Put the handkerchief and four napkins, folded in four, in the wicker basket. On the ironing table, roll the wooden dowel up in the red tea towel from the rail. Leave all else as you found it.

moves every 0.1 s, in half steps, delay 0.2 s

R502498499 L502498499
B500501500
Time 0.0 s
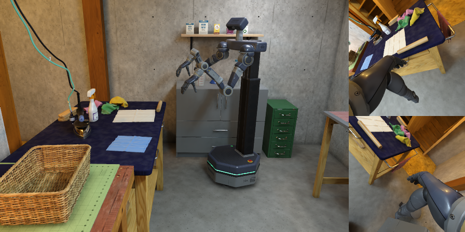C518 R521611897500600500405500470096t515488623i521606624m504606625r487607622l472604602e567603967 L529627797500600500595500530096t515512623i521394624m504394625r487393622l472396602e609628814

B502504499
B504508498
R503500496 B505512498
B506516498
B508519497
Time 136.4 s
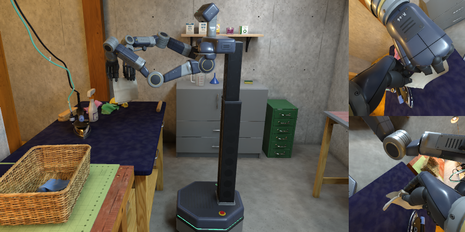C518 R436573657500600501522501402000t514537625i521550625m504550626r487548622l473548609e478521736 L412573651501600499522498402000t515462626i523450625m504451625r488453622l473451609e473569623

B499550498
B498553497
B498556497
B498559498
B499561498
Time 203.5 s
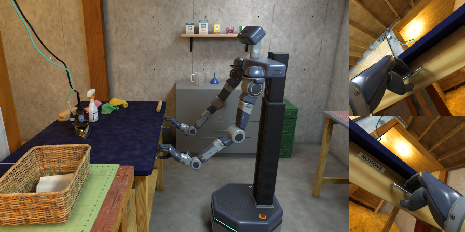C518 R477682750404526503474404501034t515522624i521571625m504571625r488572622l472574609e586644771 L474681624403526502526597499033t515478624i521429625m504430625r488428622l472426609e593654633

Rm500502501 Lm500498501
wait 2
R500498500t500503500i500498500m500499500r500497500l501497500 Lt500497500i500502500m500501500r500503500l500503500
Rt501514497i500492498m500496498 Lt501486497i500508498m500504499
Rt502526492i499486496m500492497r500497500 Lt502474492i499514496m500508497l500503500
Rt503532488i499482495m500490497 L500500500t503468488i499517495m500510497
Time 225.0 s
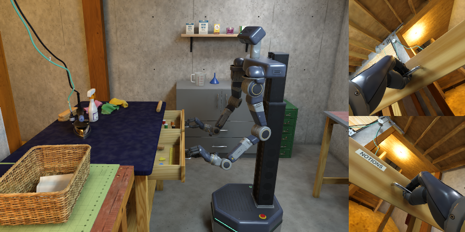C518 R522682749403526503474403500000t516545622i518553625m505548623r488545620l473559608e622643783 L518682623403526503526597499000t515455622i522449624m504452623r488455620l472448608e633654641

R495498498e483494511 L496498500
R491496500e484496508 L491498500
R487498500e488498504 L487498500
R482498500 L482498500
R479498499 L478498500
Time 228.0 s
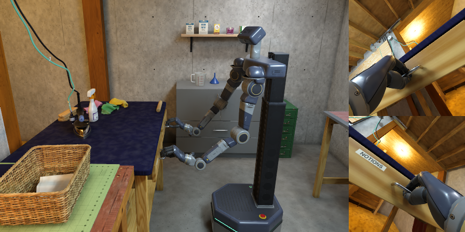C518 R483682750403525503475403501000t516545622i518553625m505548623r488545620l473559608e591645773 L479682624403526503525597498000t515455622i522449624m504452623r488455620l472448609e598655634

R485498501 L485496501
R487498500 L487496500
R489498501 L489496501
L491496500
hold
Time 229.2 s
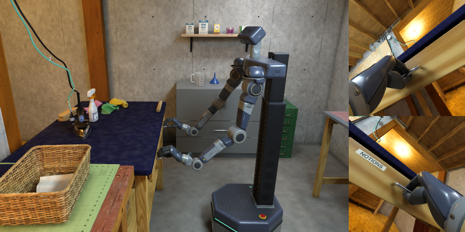C518 R480682750403525503475403501000t516545622i518553625m505548623r488545620l473559608e587644772 L476682624403526503526597499000t515455622i522449624m504452623r488455620l472448609e594654633

R489498501 L489496501
R489498501 L489496501
R489498501 L489496501
R489498501 L489496501
R489498501 L489496501
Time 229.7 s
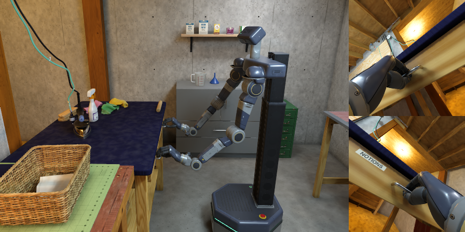C518 R477682750403525503475403501000t516545622i518553625m505548623r488545620l473559608e585644770 L474682624403526503525597499000t515455622i522449624m504452623r488455620l472448609e591654633

R489498501 L487496500
R489498501 L487496500
R487498502 L489496501
R487498502 L489496501
R489498501 L489496501
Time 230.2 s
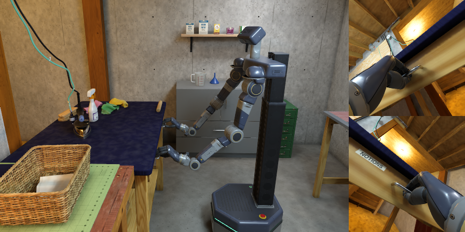C518 R476682750403525503475403501000t516546622i518553625m505548623r488545620l473559608e583643769 L472682624403526503526597498000t515455622i522449624m504452623r488455620l472448609e589653632

R489498501 L489496501
R489498501 L491496500
hold
hold
hold
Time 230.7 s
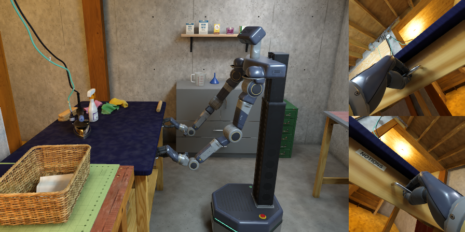C518 R474682750403525503475403501000t516546622i518553625m505548623r488545620l473559608e581643768 L470682624403526503526597498000t515455622i522449624m504452623r488455620l472448609e587652632

L494498501
L491498500
L491498500
L489498501
L489498501
L489498501
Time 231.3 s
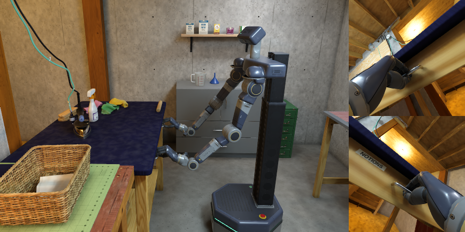C518 R474682750403525503475403501000t516546622i518553625m505548623r488545620l473559608e581643768 L469682624403525503525597498000t515454622i522449624m504452623r488455620l472448609e585652632

L489498501
L487498500
L485498501
R500500500500500500500 L500500500500500500500
L500498500
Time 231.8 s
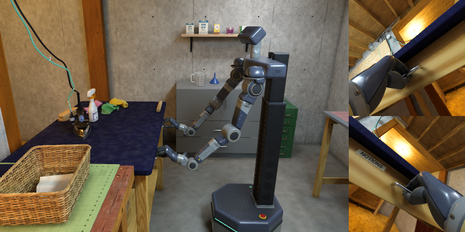C518 R474682750403525503475403501000t516546622i518553625m505548623r488545620l473559608e581643768 L469682624403525503525597499000t515455622i522450624m504452623r488455620l472448608e584651632

R500498500
hold
hold
hold
L498496501501500497500
R498498501
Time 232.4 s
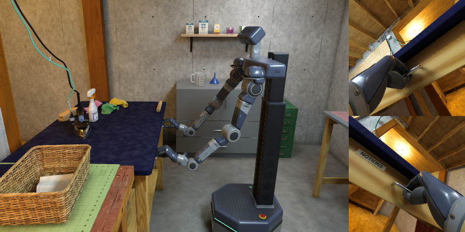C518 R474682750403525503476403501000t516546622i518554625m505548623r488545620l473559608e581643768 L469682624403525503524597499000t515454622i522449624m504452623r488455620l472448609e585652632

R496498500
R492498502 L498496501499500498500
R489498501
R489498501
R492498502
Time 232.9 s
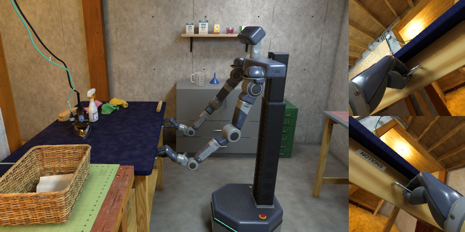C518 R473682750403524503476403501000t516546622i518554625m505548623r488545620l473559608e580643767 L469682624403525503525597498000t515454622i522449624m504452623r488455620l472448609e585652632

R492498502
R489498501
R502498499500500500500 L502498499500500500500
hold
hold
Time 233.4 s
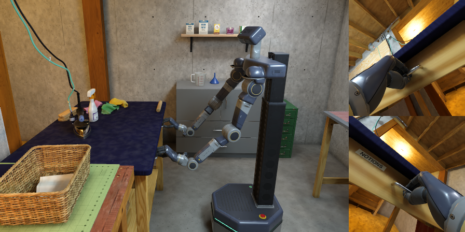C518 R473682750403524503476403501000t516546622i518554625m505548623r488545620l473559608e580643767 L469682624403525503525597498000t515454622i522449624m504452623r488455620l472448609e585652632

R500498500501500497500
hold
hold
R504498500t504526486 L504498500t505474486
R506498499t502518491i502485493m499499499r500503501 L507498501t503482491i498510495m500500499r499497501l500499500
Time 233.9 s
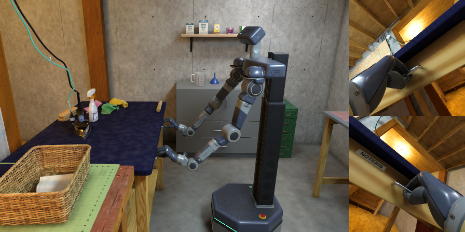C518 R473682750403524503476403501000t516546622i518554625m505548623r488545620l473559608e580643767 L469682624403525503525597498000t515454622i522449624m504452623r488455620l472448609e585652632

R508496498t500497500i503500499m499510502r499510501l500506501 L509498500t501503500i499496500m500489502r499490501l500491501
R513496498t499490502i501502499r499513502l500502501 L513498500t501509502i499495500m500491502r499487502l500493500
R521498501t499479503i500512500m500516502r500515501l500509500 L522498500t500520503i500487501m500487502r500485501l500489500
R528500502t500489502i500505500m500505501r500508501l500501500 L529500499t501514503i500494501m500495501r500492501l500495500
R529500499t500488501i501510501m500510501r500511500l500507500 L530502498t500514501i500490500m500490500r500489500l500490500
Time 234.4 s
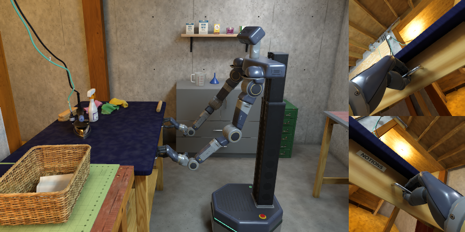C518 R475682750403524503476403501006t515537623i520557625m504559625r488558622l472563609e583643769 L472682624403525503525597498005t515462623i521443625m504442625r487443621l472440609e589653632

R529500499t500497500i500503500m500503500r500505500l500502500 L529502499t500503500i499497500m500496500r500495500l500496500
R530500498t500494500i500507500m500507500r500508499l500506500 L529500499t500505500i500493500m500493500r500493500l500493500
R530496498t500497500i500503500m500502500r500503500l500502500 L533498499t500502500i500497500
R542492499500500496500t500495500i500505500m500505500r500504500l500505500 L544492498500500496500t500504500i500495500m500495500r500495500l500495500
R555488499501500488500r500502500 L555486498500500491500
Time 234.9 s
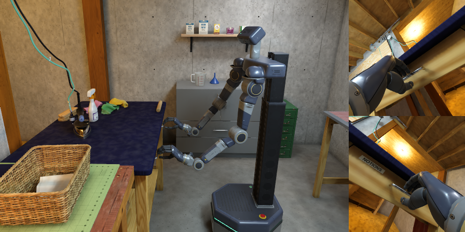C518 R483682750403525503475403501028t515526624i521568625m504568625r488570621l472570609e591645773 L480682624403526503526597498028t515475624i521432625m504432625r487432622l472429609e598656634

R560482499501500488500t500496500i500504500m500504500r500503500l500504500 L562484499502500490500t500504500i500496500m500496500r500496500l500496500
R562482499499500489500t500496500i500503500m500503500r500503500l500503500 L562484499501500488500t500504500i500497500m500497500r500496500
R560486499499500489500i500503500m500503500r500503500l500503500 L559486498501500488500i500497500m500497500l500497500
R555488498501498488500 L555486498500498491500
R533492499 L533492499500498496500
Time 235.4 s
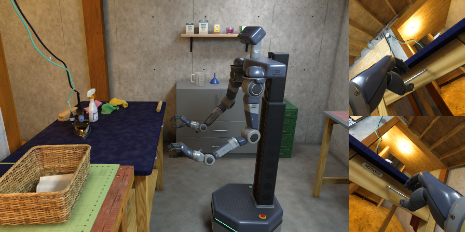C518 R499679749406535503465406501038t515520624i521573625m504573625r488573621l472575609e611644783 L496679623407536503536593499038t515480624i521427625m504427625r487426622l472424609e620656638

R512496501499500498500r500501500 L511496499
hold
hold
hold
hold
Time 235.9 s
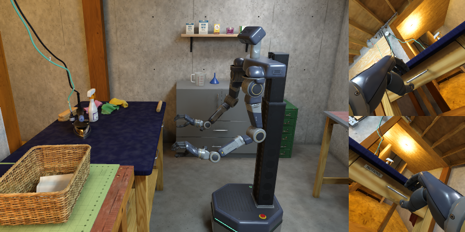C518 R504678749408539503462408501040t515520624i521574625m504574625r488575621l472576609e615642785 L500678623407538502538593499039t515480624i521426625m504426625r487425622l473424609e625656639

R505480497501498493500t500499500l500501500 L507482510500502491500t500501500i500499500m500499500r500499500l500499500
R511464495502498486500i500501500m500501500r500501500e532484520 L512466519499504485500
R514458493501498484500l500501500e538484519 L516458523498502483500t500501500l500499500
R514458493500496482500t500499500i500501500m500501500r500501500l500501500 L516458523498502483500t500501500i500499500m500499500r500499500l500499500
R513458494500496482500i500501500m500501500e523476524 L513460522499502485500t500501500
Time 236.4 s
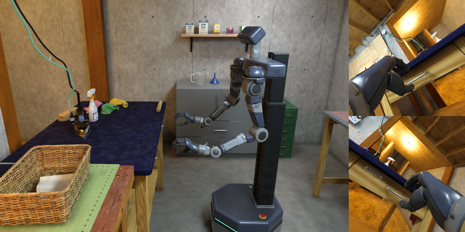C518 R505672748411546502454411500041t515519624i521575625m504575625r488576621l472577609e620640789 L502672627411546503546589498041t515481624i521425625m504425625r487425622l473423609e631655639

R512460492501496484500t500498500i500501500m500501500r500501500l500501500e511472528 L512462521499502485500t500502500i500499500m500499500r500499500l500499500
R513460491501496484500l500501500e503470530 L515462522498502483500l500499500
R513460491501496484500i500501500m500501500r500501500l500501500e499470530 L517462521498502483500i500499500m500499500r500499500l500499500
R511468495501498488500l500501500e499478521 L514472515500502487500l500499500
R506478495500498491500e503488510 L507478510500502491500
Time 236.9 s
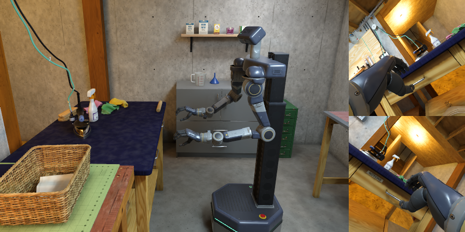C518 R509662746420561499439420497044t515517624i521576625m504576625r488577621l472579609e624632796 L506662633420560504560580496044t515483624i521424625m504424625r487423622l473421609e639652632

R505482497501498493500 L507480510501500493500
R507482496499500494500 L508480512501500493500e489478405
R507476496500500491500i500501500m500501500r500501500l500501500 L506474513499502494500t500501500i500499500m500499500r500499500l500499500e476470396
R509468496501498488500 L507464519499502489500e460464397
R513462494502496486500t500499500 L510460524499502485500e452466412
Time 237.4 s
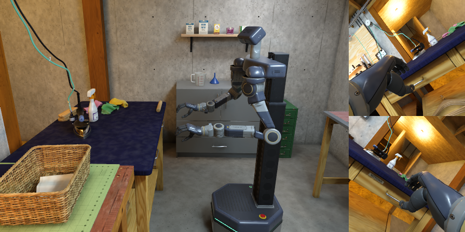C518 R511656745426567498433426496045t515517624i521577625m504577625r488577621l472579609e624628799 L508657635426567505566575495045t515483624i521423625m504423625r487423622l473421609e637646606

R514460493501496484500r500501500 L512462525498504483500r500499500
R513460491500496482500t500498500i500501500m500501500r500501500l500501500 L514460524498502483500t500501500i500499500m500499500l500499500
R512460492500496482500 L514460524498502483500
R512460492500496482500i500501500r500501500l500501500 L514462524498502483500t500501500i500499500r500499500
R514460493500498482500 L513462522498502483500e440484474
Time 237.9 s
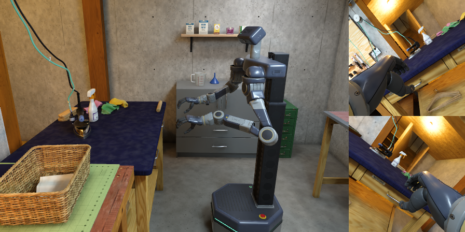C518 R514646743437578496422437493048t514516624i521578625m504578625r487578621l472581609e615614809 L511646642437578505577563493047t515484624i521422625m504422625r487422621l473419609e623637586

R514462493501498484500t501499500i500501500m500501500r500501500l500501500 L513460522498502483500t500501500i500499500m500499500r500499500l500499500e436486478
R512462492501496484500 L513460522499502485500e433488491
R510468493500498487500 L513468518500502487500e445494498
R507484496 L509484509e471498501
R504496498499500498500
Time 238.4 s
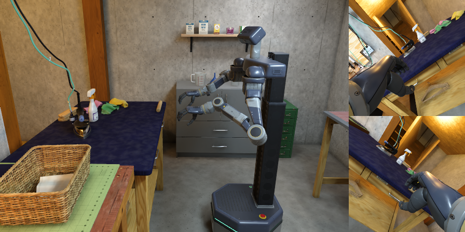C518 R517637741449586495414449490050t515515624i521579625m504579625r487579621l472581609e607597814 L515637648449586506585551490049t514485624i521421625m504421625r487421621l473418609e609634582

hold
hold
R503496501 L500498500
R503488501e500486500 L500488500e498488501
R502474499e498472501 L502474499e500472500
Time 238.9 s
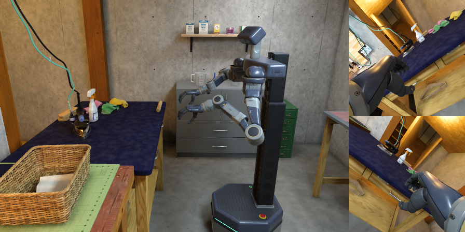C518 R518636741451587495413451490050t515515624i521579625m504579625r487579621l472582609e605593814 L515636648451587506586550490049t514485624i521421625m504421625r487421621l473418609e605634582

R502460499e497462499 L504460498e500462500
R502450499e498452501 L504452498e494458501
R502452499e498452501 L503452501e493458499
R502456499e498458501 L501454502e494460501
R502458499e500460500 L500458500e498460501
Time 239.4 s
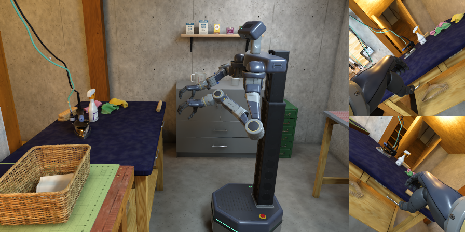C518 R518625741451587495413451490050t515515624i521579625m504579625r487579621l472582609e604582815 L515625648451587506586550490049t514485624i521421625m504421625r487421621l473418609e604624582

R502460499e500460500 L502460499e500460500
R502462499e500462500 L504462498e500462500
R503462501e500464500 L502462499e498464501
R503462501e500464500 L502464499e498464501
R502466499e500466500 L503466501e501464502
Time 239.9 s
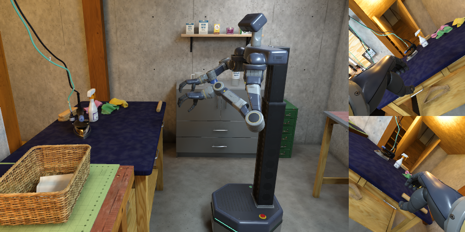C518 R518614741451587495413451490050t515515624i521579625m504579625r487579621l472582609e604571815 L515614648451587506586550490049t514485624i521421625m504421625r487421621l473418609e604613582

R502464499e499464498 L503462501e501462502
R502462499e500462500 L502462499e501460502
R502470499e500470500 L502470499e507462501
R502482499e502484499 L502482499e507474501
hold
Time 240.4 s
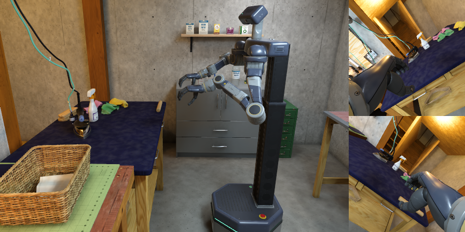C518 R518604741451587495413451490050t515515624i521579625m504579625r487579621l472582609e605561814 L515604648451587506586550490049t514485624i521421625m504421625r487421621l473418609e605603582

hold
hold
hold
hold
B500500499
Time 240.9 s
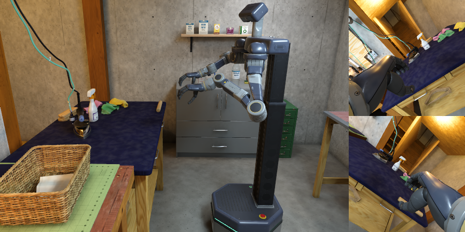C518 R518603741451587495413451490050t515515624i521579625m504579625r487579621l472582609e605561814 L515603648451587506586550490049t514485624i521421625m504421625r487421621l473418609e605601582

B500500496
B500500493
B500500489
B500501485
B501501481
B501501477
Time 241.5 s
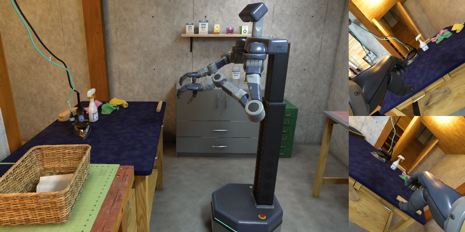C518 R520603745451587496413451493050t515515624i521579625m504579625r487579621l472582609e609561815 L514603652451587507586550487049t514485624i521421625m504421625r487421621l473418609e602601583

R502500499 L502500499 B501501473
B501501470
B501501467
B501501463
B501501459
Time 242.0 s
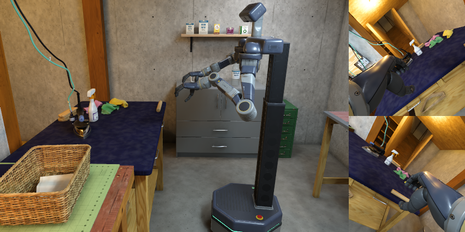C518 R525604755451587501413451501050t515515624i521579625m504579625r487579621l472582609e619561816 L510604663452587512584550479049t514485624i521421625m504421625r487421621l473418609e593601586

B501501456
B501502453
B502502450
B502502447
B502502444
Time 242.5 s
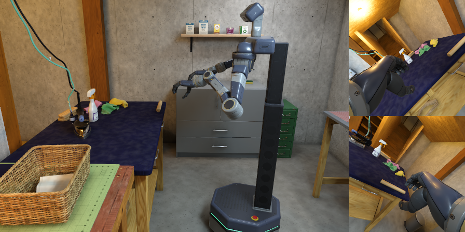C518 R537604772452587509414451516050t515515624i521579625m504579625r487579621l472582609e640561816 L508603684455587520580550465049t514485624i521421625m504421625r487421621l473418609e576601593

B501502441
B502502438
B502502436
B502502433
B502502431
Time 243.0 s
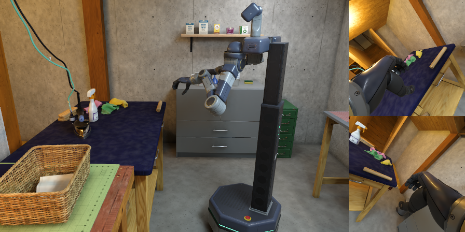C518 R560603792456587521421451537050t515515624i521579625m504579625r487579621l472582609e673561809 L509603715461587531568550446049t514485624i521421625m504421625r487421621l473418609e551601611

B502502429
B502502427
B502502425
B503503423
B503503421
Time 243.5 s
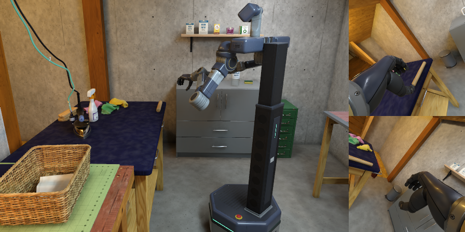C518 R591604807463587533435451558050t515515624i521579625m504579625r487579621l472582609e704561792 L521603748471587540551550429049t514485624i521421625m504421625r487421621l473418609e532601636

B503502420
B502502419
B502503418
B502503417
B503502416
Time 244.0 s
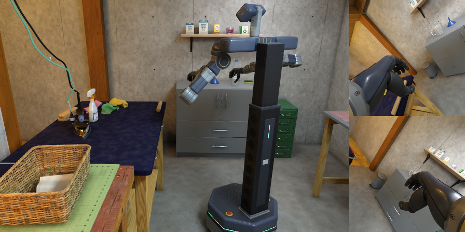C518 R629604814475587542456451575050t515515624i521579625m504579625r487579621l472582609e731561764 L543604779485587547526550417049t514485624i521421625m504421625r487421621l473418609e519601669

B503502416
B503503415
B502503415
B502503415
B503503415
